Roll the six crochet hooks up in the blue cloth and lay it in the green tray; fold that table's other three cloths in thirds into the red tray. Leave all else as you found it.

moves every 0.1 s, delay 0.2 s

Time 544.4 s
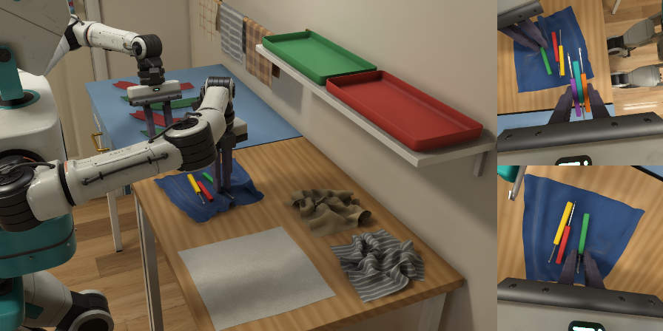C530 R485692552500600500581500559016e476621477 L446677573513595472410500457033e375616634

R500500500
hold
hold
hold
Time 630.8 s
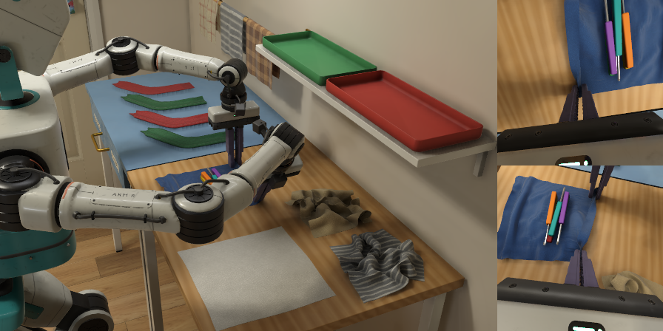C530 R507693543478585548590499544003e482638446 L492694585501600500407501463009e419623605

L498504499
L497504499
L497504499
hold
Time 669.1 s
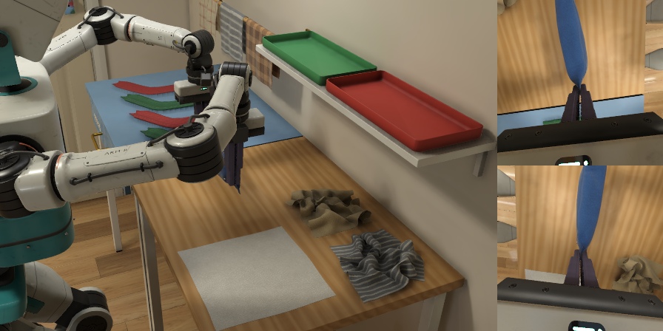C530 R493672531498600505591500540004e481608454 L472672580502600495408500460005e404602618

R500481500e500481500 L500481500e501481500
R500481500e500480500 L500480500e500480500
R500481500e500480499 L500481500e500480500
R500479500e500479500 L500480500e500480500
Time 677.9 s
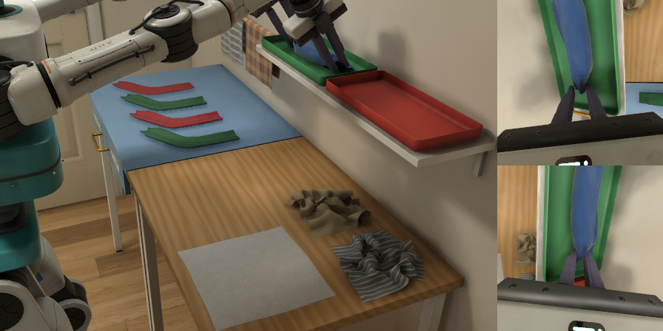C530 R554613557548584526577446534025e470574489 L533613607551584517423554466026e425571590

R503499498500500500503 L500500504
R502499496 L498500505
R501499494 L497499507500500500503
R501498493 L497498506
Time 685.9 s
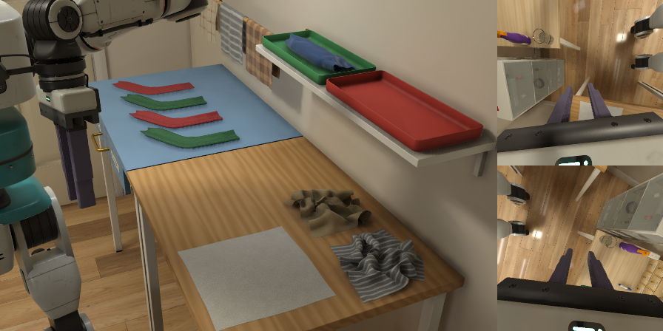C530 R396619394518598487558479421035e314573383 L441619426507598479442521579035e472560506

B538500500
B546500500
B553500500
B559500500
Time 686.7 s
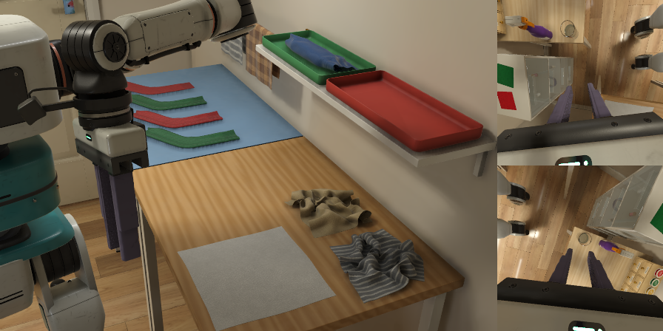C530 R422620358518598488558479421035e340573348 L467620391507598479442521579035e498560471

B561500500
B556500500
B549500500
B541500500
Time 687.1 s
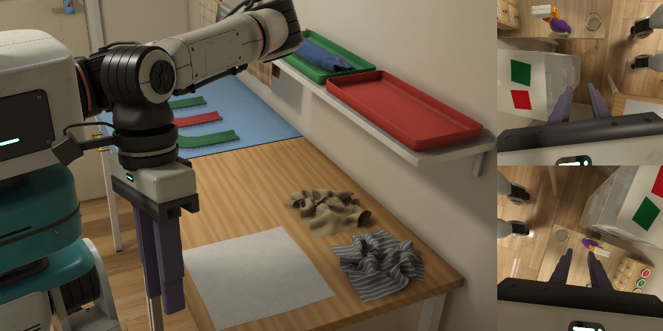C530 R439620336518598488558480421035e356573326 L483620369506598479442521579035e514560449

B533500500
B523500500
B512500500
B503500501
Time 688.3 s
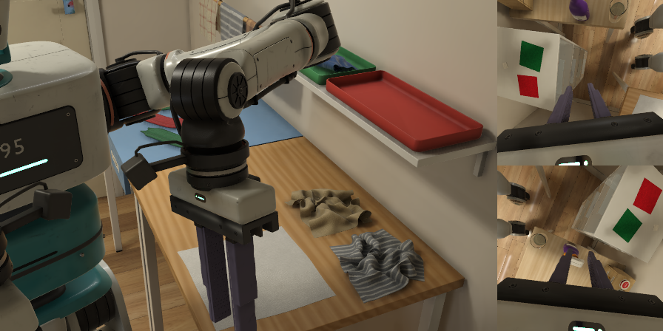C530 R463620330520598490568479429035e383573309 L503620368509598480433521571035e523560452

B503501561
B503501566
R500500501500499500500 B503500570
B503500573
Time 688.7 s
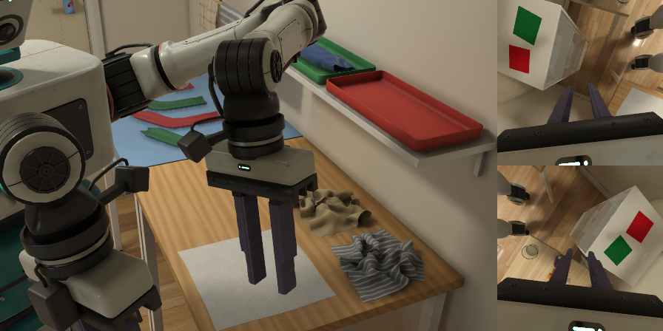C530 R483620343521598494580479443035e408573307 L514620388513598482420521556035e519560473

L500500500 B504500576
B504500579
B504500581
B504501581
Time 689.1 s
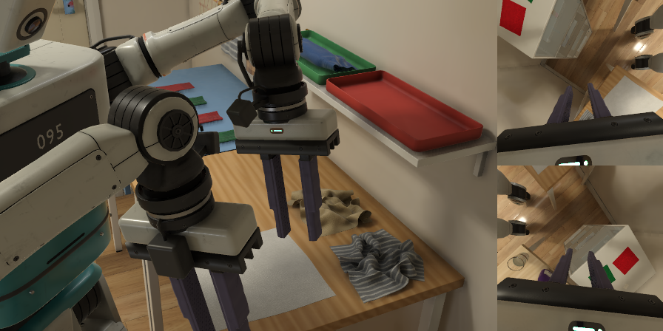C530 R503620363522598499591480464035e438573311 L523620414517598486409521536035e507560499

R500499500 B504501581
B504500580
B503500579
B503500577
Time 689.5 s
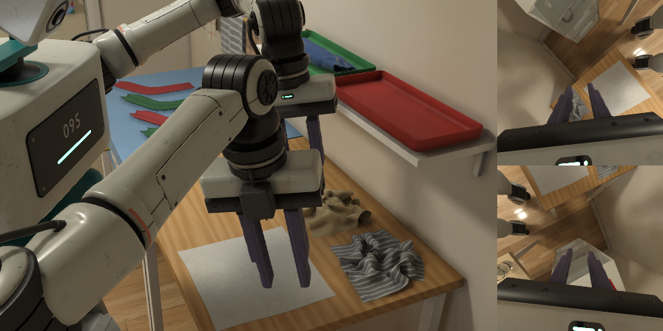C530 R519620390521598505597480488035e469573324 L526620445520598490403521512035e489560522

B504500573
B504500570
B503500566
B503500561
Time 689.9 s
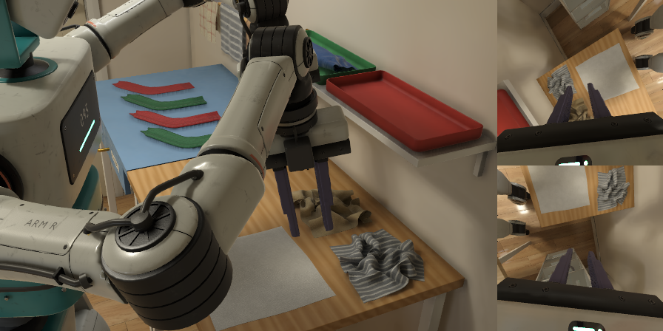C530 R527620417519598509597480511035e494573341 L521620472522598495403521490035e468560539

B503501555
B502501549
B502500543
R499500499 B502500536
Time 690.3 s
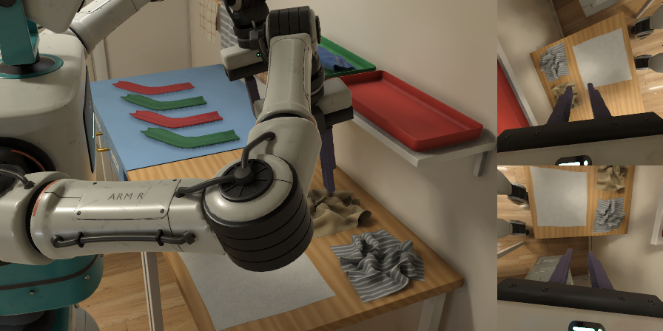C530 R529620439518598513594480528035e510573358 L514620492522598499406521473035e450560548

B501500529
R501500499 L501500499 B501500521
B501500513
B500500506
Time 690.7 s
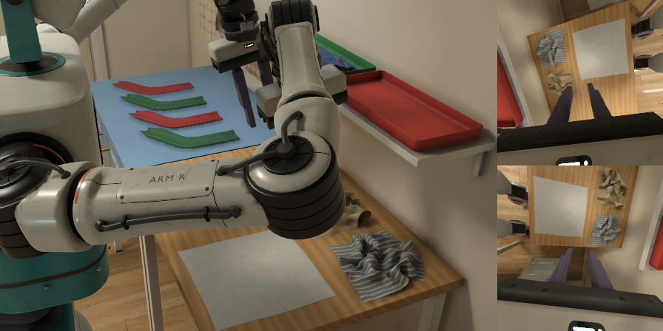C530 R529620450516598514591479536035e517573368 L508620501522598501409521464035e439560552

R500500499 L500500499
hold
hold
R501500500500501500500
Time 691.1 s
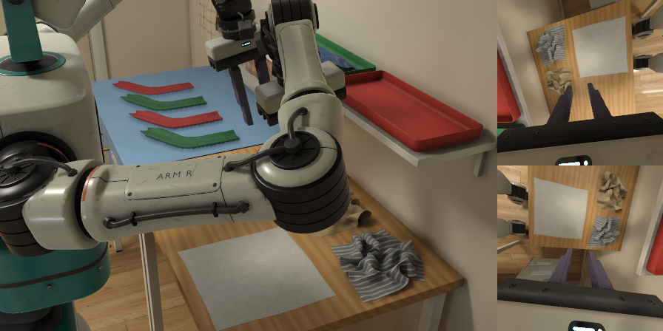C530 R528619451516598515591479537035e517573368 L508620502522598501409521463035e438560552

hold
R500500500 L500500500500501500500
hold
hold
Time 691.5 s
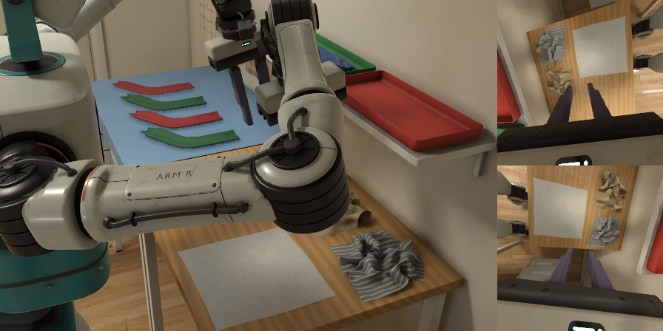C530 R529619451516598514591479536035e517573368 L508620502522598501409521464035e438560552

R497510499499500501500 L496510499500500502500
R493521498498499503503 L492521498499499503503
R490530498498499503500 L489530498499499503500
R488535498499499503500 L487535498499499503500
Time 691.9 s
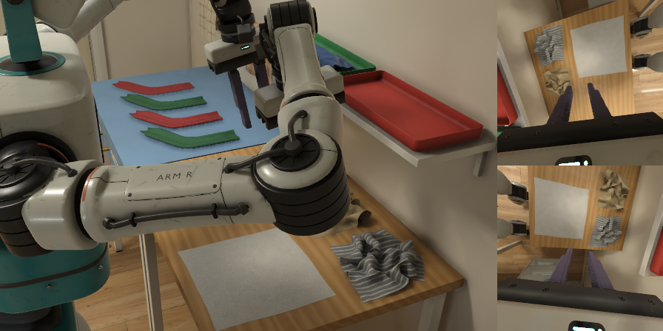C530 R527624450514598513591482537035e518575369 L506624501520598501409518463035e439562553

R487539497499499503500 L486539497499499504500
R486542496498500503500 L485542497499499504504
R485545497498499503500 L484544497499499503500e501514504
R485545497498499504500 L483545497499499503500e501515504
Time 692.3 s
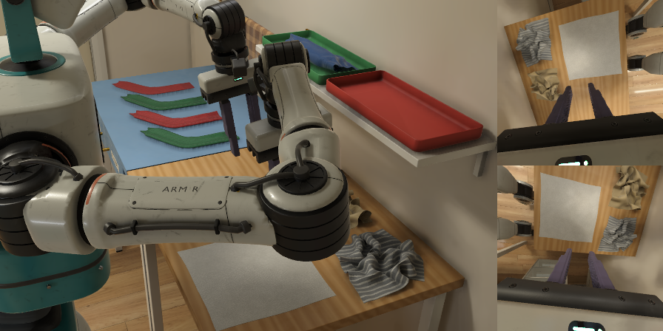C530 R521641449510599511591487538038e519583367 L500641500514599500409513462039e439569555

R485543496498499504500 L484543496499499504500
R486542496498499503500 L485542496499499504500
R487541496499500502500 L486540496499499503500
R487540496499500503500 L486539495499500503500
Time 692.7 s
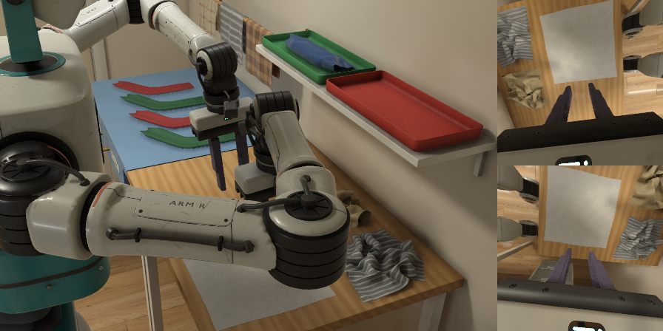C530 R515661447505600507591493540038e519593368 L493661498509600499409507460039e441577556

R487539496499500503500e499515501 L486539495499500503500
R488539496499500502500e499514502 L487539496499500503500
R489536496499500502500e498517502 L489536496499500503500
R491532496499500503500 L492532497499500502500
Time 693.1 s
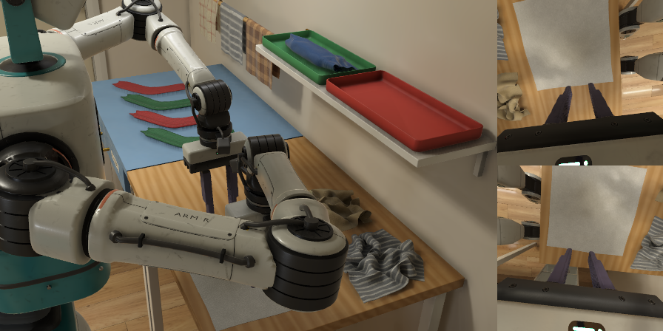C530 R509679445501600505592497540038e519601368 L487679496504600497408502460039e443586556

R495525498499500502500 L496525498499500501500
R499519500 L498519500
R500514500 L500514500e503506497
R500511500 L500511500e503504497
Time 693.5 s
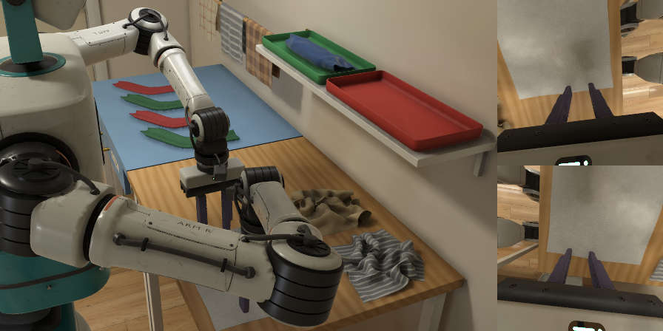C530 R507690445498600504592500540038e518607369 L485690495502600496408500460039e445593555

R500506500 L500506500e501502499
hold
hold
hold
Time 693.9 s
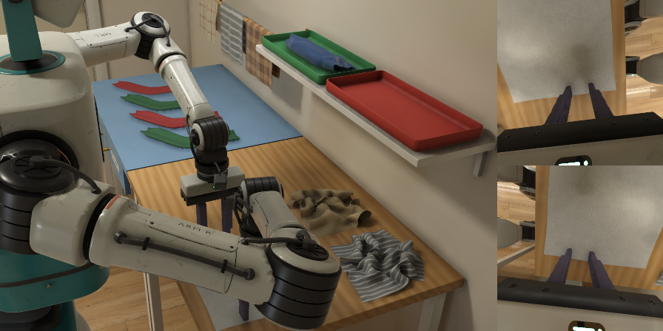C530 R507693444498600504592500540038e517608369 L484693495502600496408500460039e445594554

hold
R500501500 L500501500
R500502500 L500502500
R500503500 L500502500
R500503500 L500502500
R500502500 L500502500
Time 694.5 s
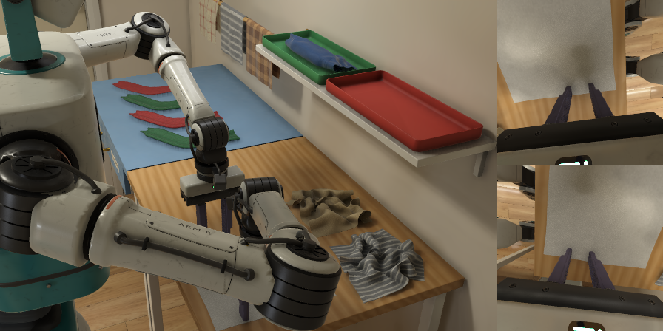C530 R507694444498600504592500540038e517608369 L484694495502600496408500460039e445594554

R500503500
R500503500500500500497 L500502500500500500497
R501503501 L501503500
R502502501500500500504 L502503501500500500492
R503502501 L502502501
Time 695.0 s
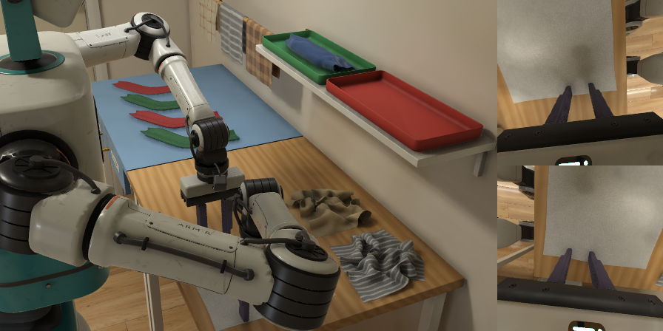C530 R507694445498600504591500540039e517608370 L485694495502600496408500460037e446594554

R503503501500500500490 L502502501500500500497
R503503501 L503502501
R503502501500500500495 L503503501500500500496
L503503502
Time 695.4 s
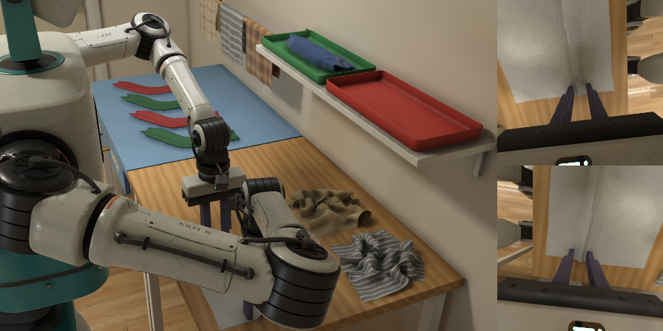C530 R508694445498600503591500540028e517608370 L485694496502600496409500460029e446594554

R502503501501500500496 L502502502500500500496
R503503501 L502502502
R503503500500500500496 L503503501500500500496
R503504500 L503503501
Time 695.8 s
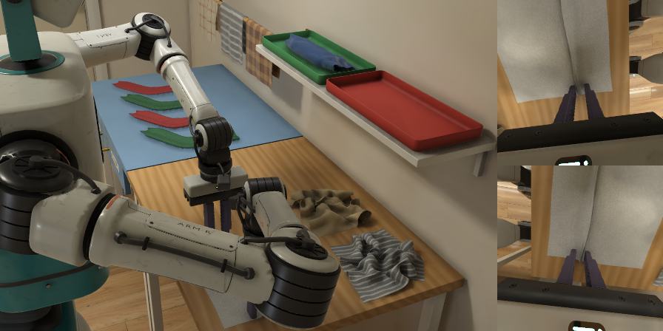C530 R508694445498600504591500540019e517608370 L486694496501600496408500460021e446594554

R503504501500500500496 L502503501500500500496
R503504501 L502503501
R503503501500500500497 L502503501500500500497
R503503501 L503503501
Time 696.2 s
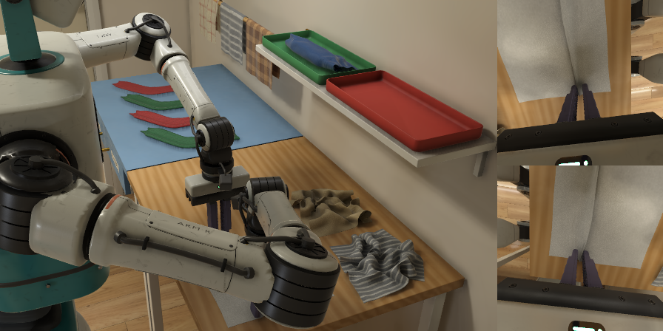C530 R509694446498600504591500540012e517608371 L487694496501600496409500460013e446594554

R503504500500500500497 L503503501500500500497
R503504500 L503503502
R503503500 L502502501499501500495
R503503501 L502503501
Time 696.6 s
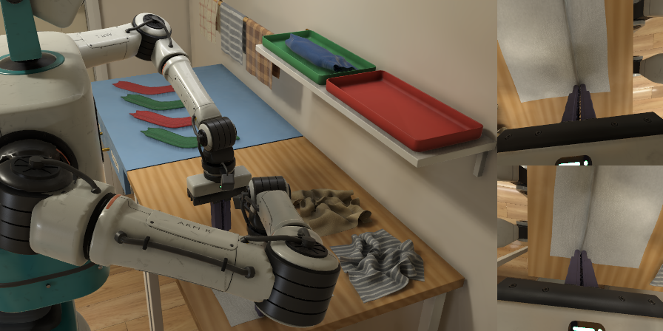C530 R510694446498600504591500541002e517608371 L488694497501600496409500460003e446594553

L502503501
R501504500
hold
hold
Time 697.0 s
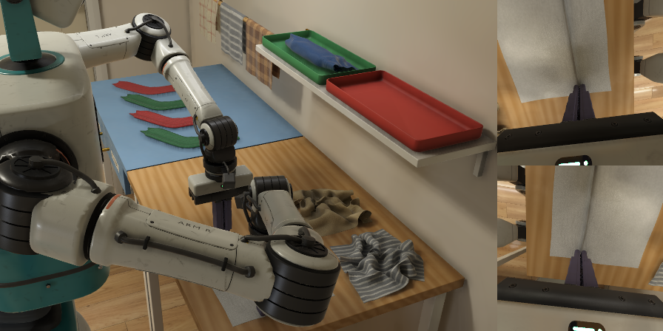C530 R511694446498600504591500540002e518608371 L488694497501600496408500460002e446594554

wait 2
R503496501 L503496502
R506488502 L505488503
R507479503 L507479503
R507475502500501500500 L507475503501499499500
R508473503 L508473504
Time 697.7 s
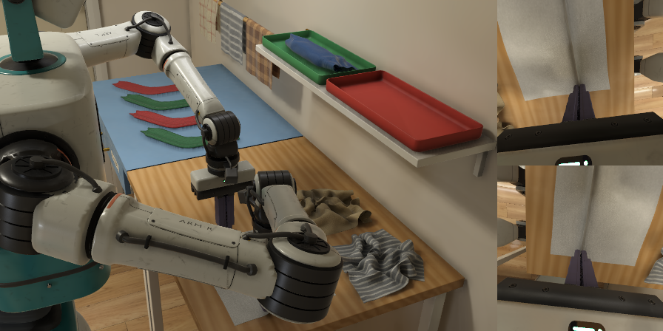C530 R513689447498600504591500541002e518606371 L490689498502600495408500460002e446592554

R509472503 L509472504
R510470504501500498500 L509470504501500499500
R510469504502500497500 L509469504502500497500
R509467503501500496500 L509467504502500496500
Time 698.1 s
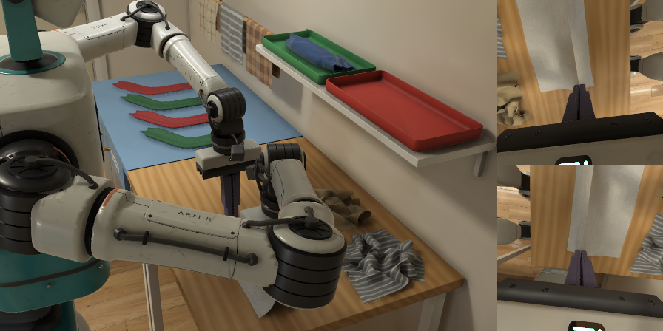C530 R517676449500600505592498540002e519600371 L494676500503600497409502459002e444586555

R510466504501500496500 L509467505502500496500
R510466504502500496500 L510466505502500496500
R511465504502500496500 L510465504502500496500e495479499
R510464504501500496500 L510464505502500496500
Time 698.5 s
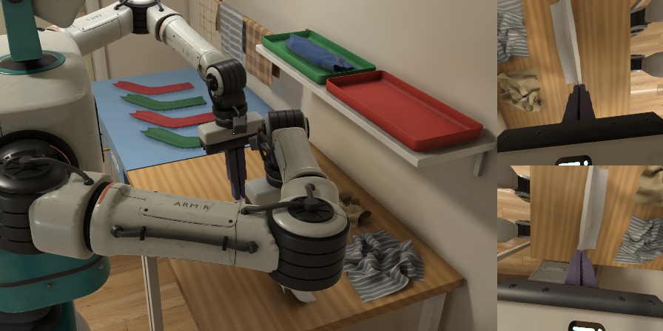C530 R521661451506600508591492540002e519593370 L498661502510600499409509460002e442579556

R510463504501500495500 L510463505502500496500
R511461504502500495500 L511461505502500495500
R512459504502500495500e498476500 L512459505503500495500
R512457504502500494500e498477503 L512457505503500495500
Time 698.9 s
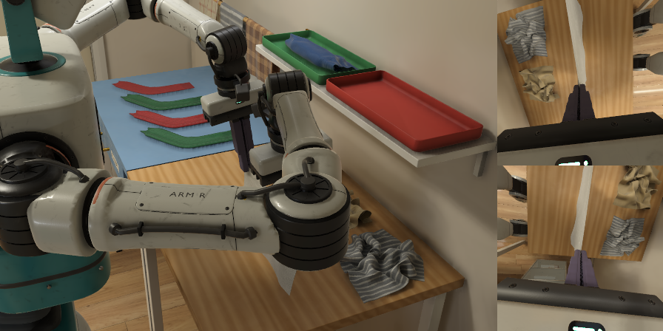C530 R525644453512599511591484539002e519585370 L503644504517599502410516460002e439570555

R512456505502500494500e497478502 L511456505503500494500
R512456505502500494500e497480504 L511456505503500494500
R512455505502500494500e496479504 L512455505503500494500
R513455505502500494500 L512455506503500494500
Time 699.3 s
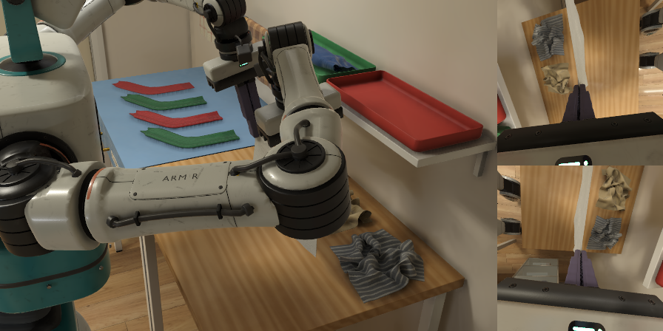C530 R531625455521597514589475539002e518575372 L508625506525597506412526461002e437562554

R513456505502500494500 L512456506503500494500
R513458505502501494500 L513458506503500494500
R515459505502501494500 L514459506503500494500
R517461506502500493500 L516461507503500494500e499484490
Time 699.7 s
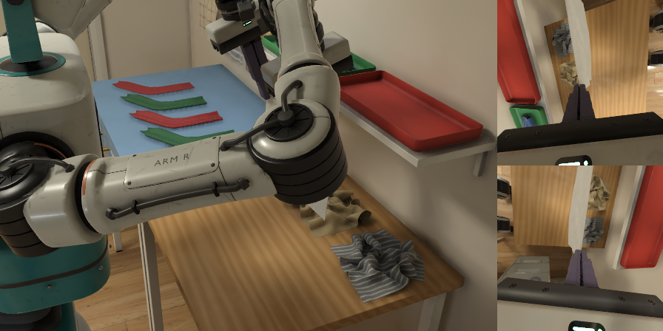C530 R536605457529594518586466537002e516566374 L514605508534594510414535462002e436555551

R519463507503500493500 L518463508503500494500
R520464507503500494500 L520464509503500494500
R521465508502500494500 L521464509502499494500
R522466509502500494500 L521466510503499494500
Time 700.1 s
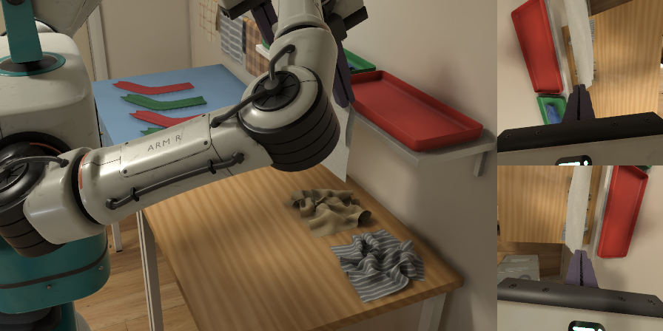C530 R544588461537590522583457536002e514559378 L521588512542590513417544464002e436549546

R522469509502500493500 L521468510503500494500
R522474508503500493500 L522474509503500494500
R522479508503501494500 L522480510503500493500
R523489509502501495500 L522489510503500494500
